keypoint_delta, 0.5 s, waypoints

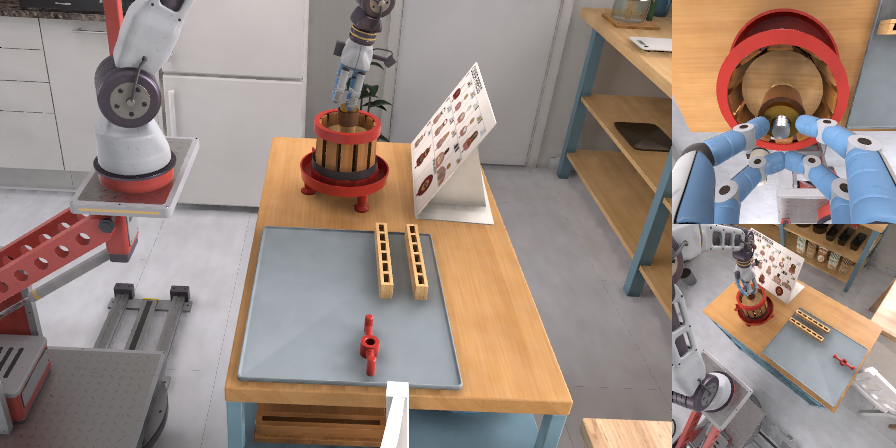R 50 608 1537, -21 98 2, 0 2 -100, 23, tips 18 -20 145, 18 19 145, -18 5 141, -18 -4 140. Base. Camera 859, 3 53 85, 100 -5 0

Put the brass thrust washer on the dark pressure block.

R500500500500499537500501463t501482502i500519502m500530506r500469506 B500500500
